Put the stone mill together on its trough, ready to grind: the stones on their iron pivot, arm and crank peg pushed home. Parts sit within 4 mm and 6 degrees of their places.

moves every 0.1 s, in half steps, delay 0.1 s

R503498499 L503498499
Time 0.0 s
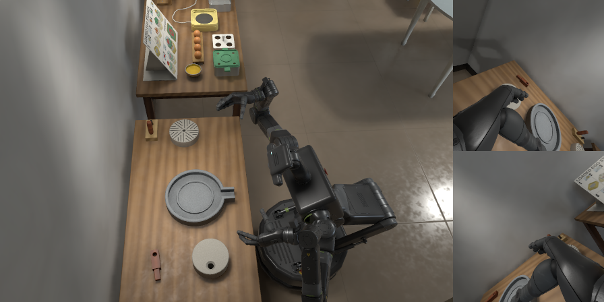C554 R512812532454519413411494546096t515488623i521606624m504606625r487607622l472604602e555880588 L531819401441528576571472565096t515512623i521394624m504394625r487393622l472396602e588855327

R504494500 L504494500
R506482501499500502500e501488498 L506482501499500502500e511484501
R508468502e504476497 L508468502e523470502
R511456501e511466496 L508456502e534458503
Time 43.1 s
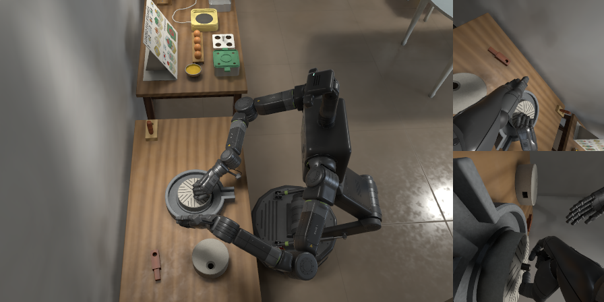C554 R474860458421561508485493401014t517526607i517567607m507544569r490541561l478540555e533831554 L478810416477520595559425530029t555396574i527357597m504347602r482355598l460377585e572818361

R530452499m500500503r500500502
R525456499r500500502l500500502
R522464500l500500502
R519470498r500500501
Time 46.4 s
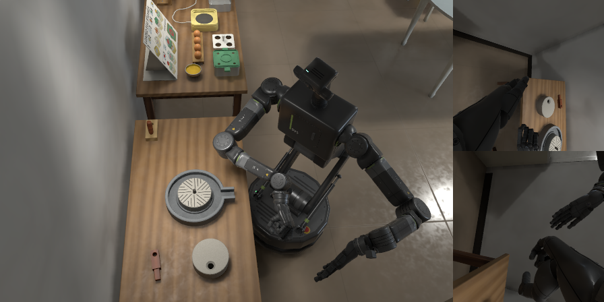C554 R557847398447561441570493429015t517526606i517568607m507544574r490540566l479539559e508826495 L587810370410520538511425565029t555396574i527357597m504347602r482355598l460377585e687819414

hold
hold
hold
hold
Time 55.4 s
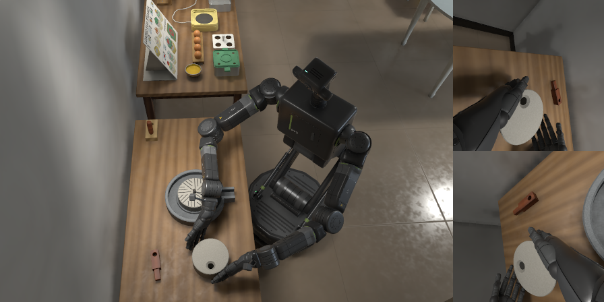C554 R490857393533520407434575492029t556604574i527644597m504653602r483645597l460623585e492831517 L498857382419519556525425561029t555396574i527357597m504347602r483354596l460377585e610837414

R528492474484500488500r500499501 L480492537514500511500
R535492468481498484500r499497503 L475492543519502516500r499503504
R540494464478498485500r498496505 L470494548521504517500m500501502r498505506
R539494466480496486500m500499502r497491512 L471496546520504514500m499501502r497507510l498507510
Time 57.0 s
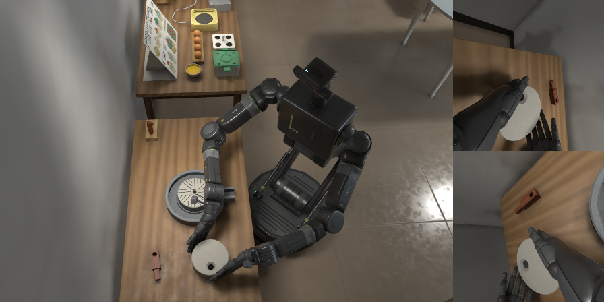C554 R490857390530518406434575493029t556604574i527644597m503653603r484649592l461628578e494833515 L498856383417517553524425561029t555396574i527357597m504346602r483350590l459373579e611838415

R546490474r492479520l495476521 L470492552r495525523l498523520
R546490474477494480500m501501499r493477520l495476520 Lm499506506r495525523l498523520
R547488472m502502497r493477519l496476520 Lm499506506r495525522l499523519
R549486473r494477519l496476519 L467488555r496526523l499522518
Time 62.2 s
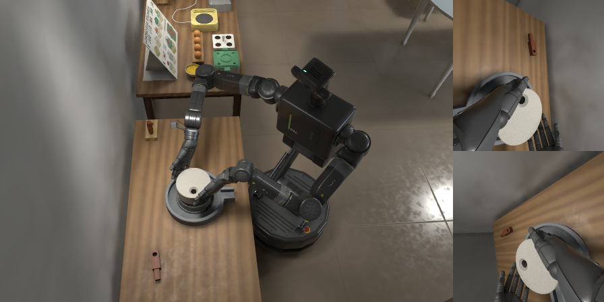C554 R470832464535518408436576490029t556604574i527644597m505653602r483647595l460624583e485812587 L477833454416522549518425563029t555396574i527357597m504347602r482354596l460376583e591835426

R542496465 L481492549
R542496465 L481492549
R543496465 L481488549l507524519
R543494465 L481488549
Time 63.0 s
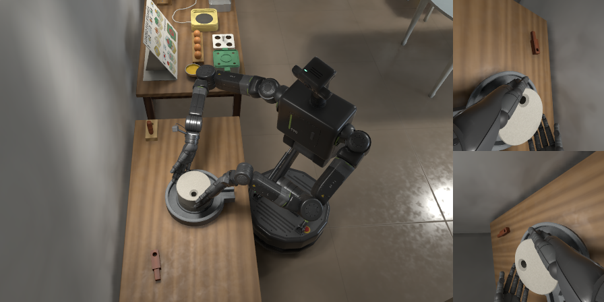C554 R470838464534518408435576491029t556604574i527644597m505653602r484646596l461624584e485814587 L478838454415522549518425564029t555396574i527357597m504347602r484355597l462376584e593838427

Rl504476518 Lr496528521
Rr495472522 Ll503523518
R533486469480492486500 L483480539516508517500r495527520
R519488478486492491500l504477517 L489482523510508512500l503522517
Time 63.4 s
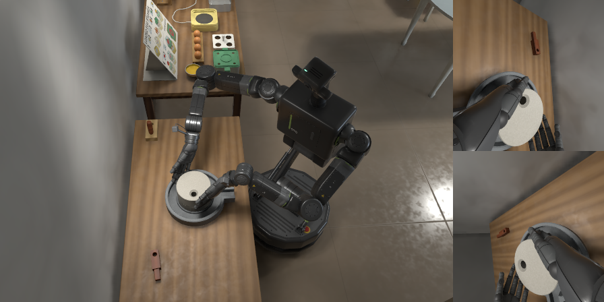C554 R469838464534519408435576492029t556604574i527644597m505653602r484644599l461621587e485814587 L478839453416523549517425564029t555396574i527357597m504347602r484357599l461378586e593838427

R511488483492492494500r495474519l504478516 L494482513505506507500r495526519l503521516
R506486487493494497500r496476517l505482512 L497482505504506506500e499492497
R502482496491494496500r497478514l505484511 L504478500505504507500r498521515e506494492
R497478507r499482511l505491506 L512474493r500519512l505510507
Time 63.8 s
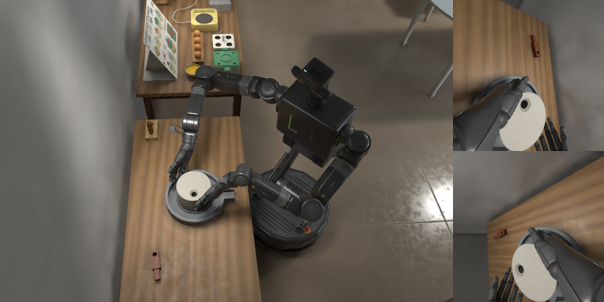C554 R466839465536524410433574493029t556604574i527644597m505653602r478632609l462609597e485813587 L479838450418528549516427567029t555396574i527357597m504347602r479368609l461390596e593835424

R497466512490498493500r500486508l504496503 L515464492r500515509l504505503
R499450511493500497500r500491505l502501499 L513450495507502508500r499509505l503500500
R499434511496500498500r500496503l500509494 L512434497505502507500r500505503l500493495
R498422513498498499500r501499501l496515488 L515424496r501501501l497485489
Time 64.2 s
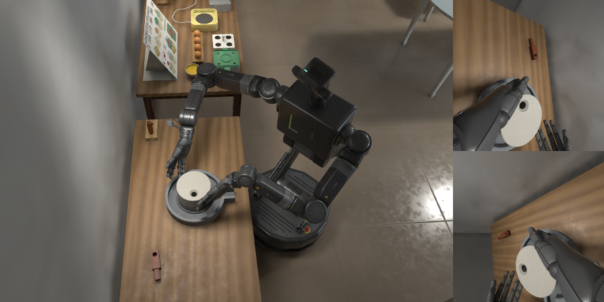C554 R465830468537520409434575490029t556604574i526644597m505653602r478624614l465608598e486811589 L481830448417523551519426565029t555396575i527357597m504347602r478375614l465392598e595833422

R497420514r503503499l495514488 L516422494505500504500r501499499l496486488e496466485
R499432515500500500500r504514490e500478504 L517432493r504487491l497491491
R501452512r504515488 L513452495r503485488l498497496
R502474505r502512490 L507474499r503488490
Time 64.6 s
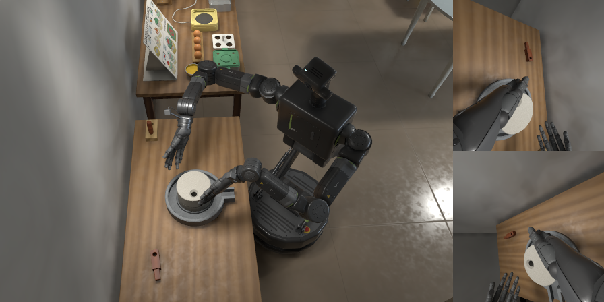C554 R464817470537520409434575490029t556604574i527644597m505653602r481633609l460622586e486808590 L484817447417521551520425563029t555396575i527357597m504347602r481368609l461378586e594828420

Rr500509491 Lr500491491
Rr500506494 Lr500494494
hold
L504496500
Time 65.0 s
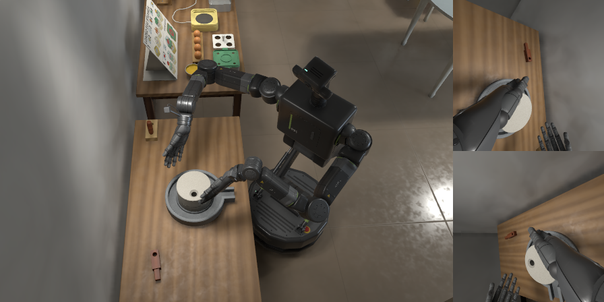C554 R464816471537520409434575490029t556604574i527644597m505653602r482645598l460622586e486807590 L484816447417521551520425563029t555396574i527357597m504347602r482356598l460378586e594826419

hold
R507496499 L505496498
R507496499 L505496498
hold
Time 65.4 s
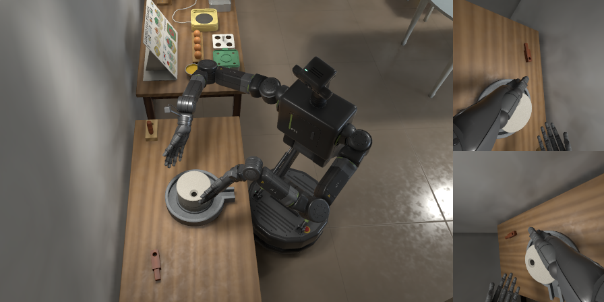C554 R464816471537520409434575490029t556604574i527644597m505653602r482645597l460622586e486807590 L484815447417521551520425563029t555396574i527357597m504347602r482355598l460378586e594826419

hold
hold
B504505498
B513516495
B523528491
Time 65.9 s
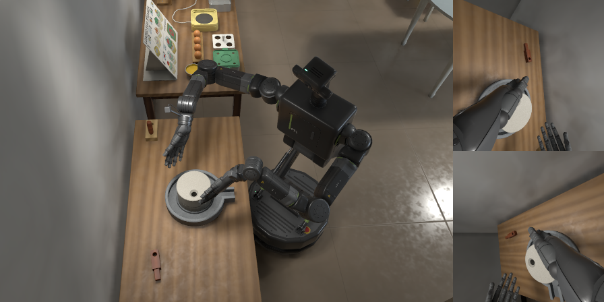C554 R464815470537520409434575490029t556604574i527644597m505653602r482645597l460622586e487807587 L484815446417521552521426564029t555396574i527357597m504347602r482355598l460378586e594826416

B530538489
B534542488
B532540488
B527533490
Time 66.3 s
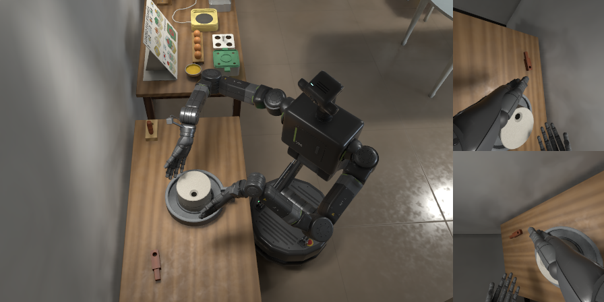C554 R467815450534521408434575493029t556604574i527644597m505653602r482645597l460622586e492807570 L486816426419520555523425562029t555396574i527357597m504347602r482355598l460378586e594826395

R498496513 B518523493
B508511496
hold
hold
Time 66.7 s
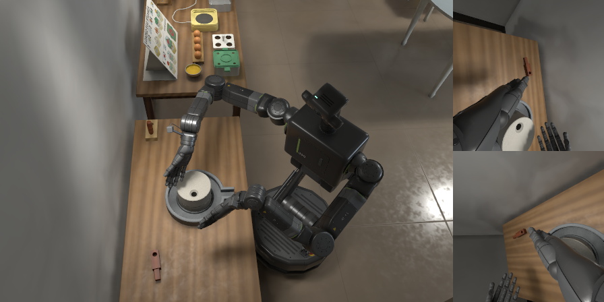C554 R467815446532520407434575493029t556604574i527644597m505653602r482645597l460622586e495806564 L486815421420520556524425562029t555396574i527357597m504347602r482355598l460378586e594826388

hold
hold
hold
hold
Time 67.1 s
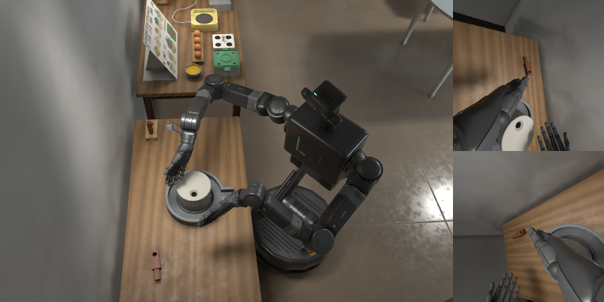C554 R467815446532520407434575493029t556604574i527644597m505653602r482645597l460622586e495807564 L485816421420521556524425562029t555396574i527357597m504347602r482355598l460378586e594826388

hold
hold
hold
hold
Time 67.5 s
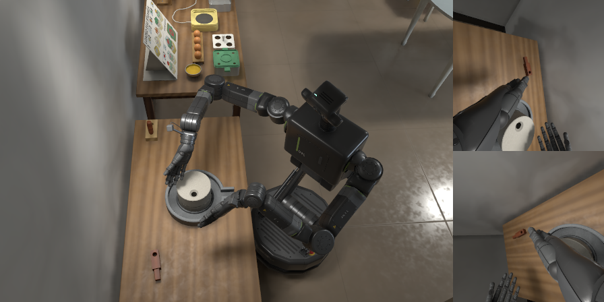C554 R467815446532520407434575493029t556604574i527644597m505653602r482645597l460622586e495807564 L485815422420521556524425562029t555396574i527357597m504347602r482355598l460378586e594826388

Rt502499501i500498501
Rt517484510i499491509m500495505r500493507
Rt522456528i499484516m501481516r502459522l502483513
Rt502428543i498469523m502470519r505414509l510441515
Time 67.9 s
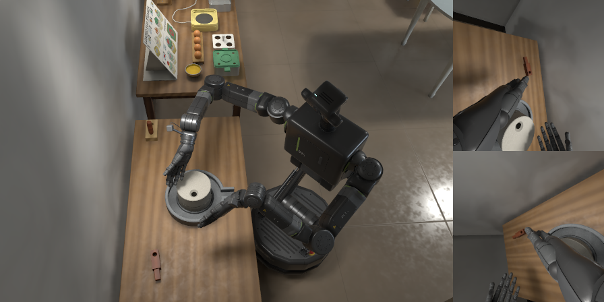C554 R467815446532520407434575493038t572587585i526635606m505645609r483630610l461618590e495807564 L485815422420521556524425562029t555396574i527357597m504347602r482355598l460378586e594826388

Rt461412540i498476516m502467516r507409464l517422486
Rt442427521i499482509m501473508r505445447l514442460
Rt459459505i499492503l512479465
Rt482481497i500497501l504498483
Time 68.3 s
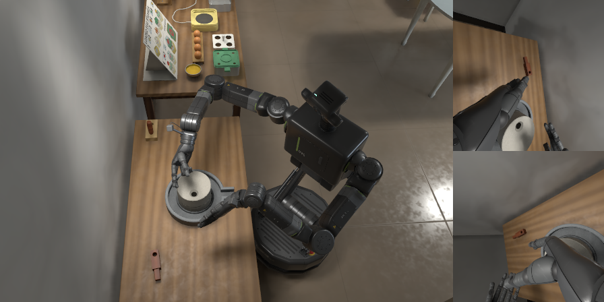C554 R467815446532520407434575493096t525495625i524604625m507608625r490540569l478538566e495807564 L485815422420521556524425562029t555396574i527357597m504347602r482355598l460378586e594826388

Rt492493498r500500497l501500494
R497506492501498503500t493505500i500497500m500494500l501501497
R486522473505496507500t495513501i500491500m500489500
R473540451511492514500t498512500i500492499m500488500
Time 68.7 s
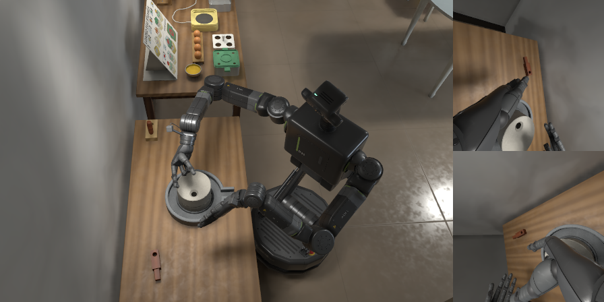C554 R465818444533522408432573494088t516496625i523597627m506601625r490540566l479539560e493808561 L486815422420521556524425562029t555396574i527357597m504347602r482355598l460378586e594826388

R463550433516488521500t499511500i501494499m500488500
R457554424522486528500t500505500i501493499m500494500
R454554420523484536500t500504500i500496500m500495500
R453554417523482540500i500496500m500496500
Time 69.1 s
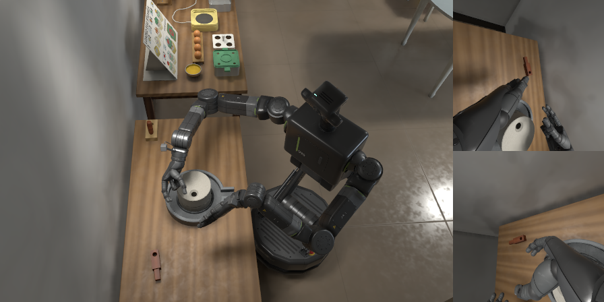C554 R456830429536542417420560495068t515506624i524588625m506590625r490540566l479539560e487814542 L485815421420521556524425562029t555396574i527357597m504347602r482355598l460378586e594826388

R455552418525480541500t500506500i500499500r500500499l500500499e487508394
R456552416524480543500t500501500i500499500r501500500e493500395
R456552416520480545500r501500500
R456556421518482545500r500500501
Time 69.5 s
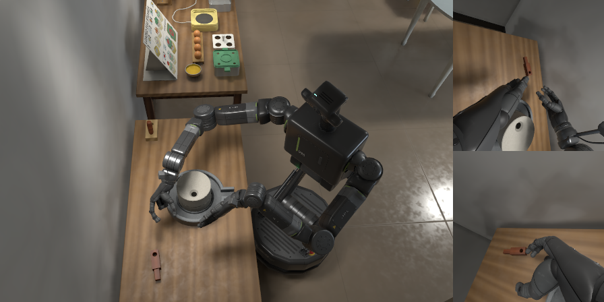C554 R446843412533565431407535489063t515509624i524586625m506587625r491540566l479539559e485815520 L485815422420521556524425562029t555396574i527357597m504347602r482355598l460378586e594826388

R460560427516484541500r499500500
R466562437511486537500
R473560449508488529500
R479556461507492523500l500500501
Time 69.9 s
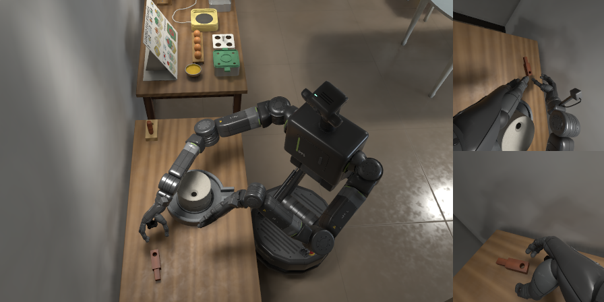C554 R438857399522578441403513480064t515508624i524586625m506586625r490540566l479539559e489819503 L485815422420521556524425562029t555396574i527357597m504347602r482355598l460378586e594826388

R484546470503496517500
R487540476502498510500
R491532482500498504500
R496520489
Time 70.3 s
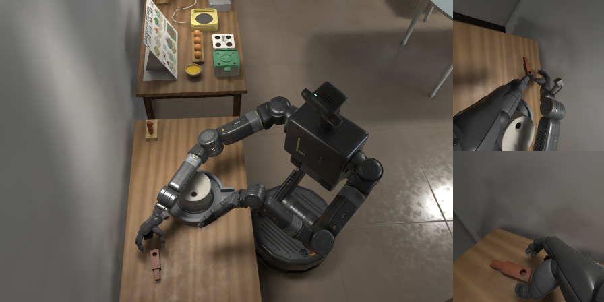C554 R434867394518581444403506477064t515508624i524586625m506586625r490540566l478539560e493822493 L485815422420521556524425562029t555396574i527357597m504347602r482355598l460378586e594826388

R499508497
hold
hold
hold
hold
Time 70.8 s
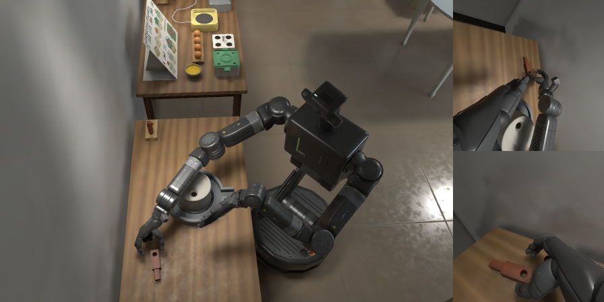C554 R434868393518580443403506477064t515508624i524586625m506586625r490540566l478539560e494822492 L485815422420521556524425562029t555396574i527357597m504347602r482355598l460378586e594826388

hold
R502496501
hold
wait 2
R505514498t500505500i500495500m500495500
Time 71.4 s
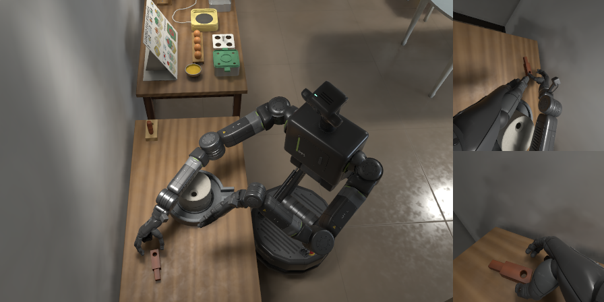C554 R433868393518580443403506477064t515508624i524586625m506586625r490540566l478539560e494822492 L485815422420521556524425562029t555396574i527357597m504347602r482355598l460378586e594826388

R505530494
R506536492t500505500i500495500m500495500
R506528492t500504500i500495500m500495500
R507524495t500504500i500495500m500495500
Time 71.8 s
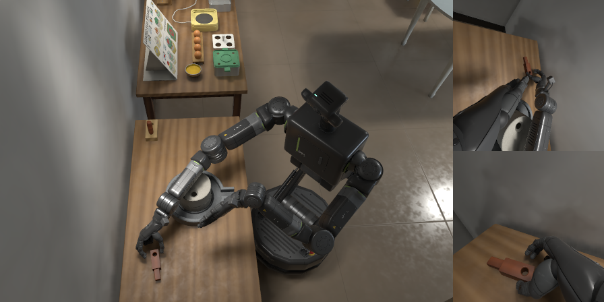C554 R434875391518580443403506477051t515514624i524580626m506580625r490540566l478539560e497825487 L485815421420521556524425562029t555396574i527357597m504347602r482355598l460378586e594826388

R505518498t500504500i500495500m500495500
R504508500t500504500i500495500m500495500
Rt500504500i500495500m500495500
Rt500504500i500495500m500495500
